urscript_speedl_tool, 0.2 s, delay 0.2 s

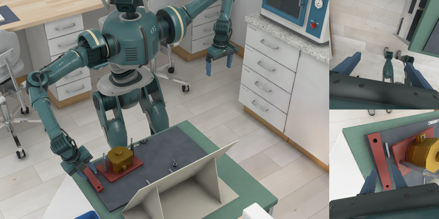R -311 1241 1220, 35 91 22, 76 -41 50, 36. L 239 1061 1699, 0 100 0, -82 0 -57, 110. Base. Camera 1297, -1 61 80, 100 1 0

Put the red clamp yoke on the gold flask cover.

speedl(in_tool([0.005, -0.017, 0.035, 0.00, 0.03, 0.02]), a=5) # right
rq_move(171) # right
speedl(in_tool([0.000, 0.000, 0.000, 0.00, 0.00, 0.00]), a=5) # left
rq_move(0) # left
set_base([0.000, 0.000, 0.00])
